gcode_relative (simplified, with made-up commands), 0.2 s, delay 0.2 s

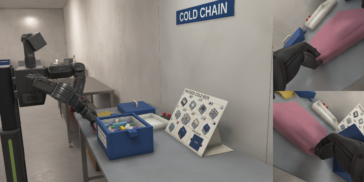R 403 -240 27, 2 0 -100, 100 -6 2, 0, tips 13 36 103, 18 48 105, 3 47 104, -10 44 103, -23 45 92. L 414 -46 27, 1 0 -100, -100 6 -1, 0, tips 14 -35 103, 18 -47 105, 3 -48 104, -11 -43 102, -24 -45 92. Base. Camera 120 -1801 563, 33 92 -18, 94 -35 -4

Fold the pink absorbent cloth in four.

T1 G91 G1 X12.2 Y-0.3 Z25.6
T2 G91 G1 X11.7 Y-0.2 Z26.0 A0.0 B0.0 C0.0 S0.0
